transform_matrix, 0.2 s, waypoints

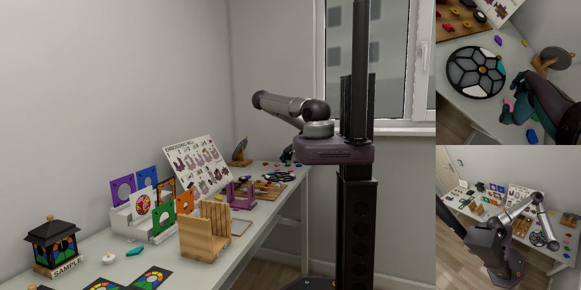R 135 -423 59, -3 -7 -100, 99 -14 -2, 23, tips 16 21 107, 17 73 108, 6 43 74, -10 40 66, -21 39 59. Base. Camera 258 1208 485, 18 -97 -18, -98 -17 -6
matrix: 0.142 0.989 -0.031 0.135 0.987 -0.144 -0.073 -0.423 -0.077 -0.021 -0.997 0.059; gripper: 0.023; thumb: 0.016 0.021 0.107; index: 0.017 0.073 0.108; middle: 0.006 0.043 0.074; ring: -0.010 0.040 0.066; little: -0.021 0.039 0.059
base: 0.000 0.000 0.000

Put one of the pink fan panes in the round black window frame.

matrix: 0.339 0.939 -0.057 0.135 0.929 -0.343 -0.136 -0.469 -0.148 -0.007 -0.989 0.045; index: 0.016 0.074 0.108; ring: -0.010 0.041 0.065; little: -0.022 0.039 0.059
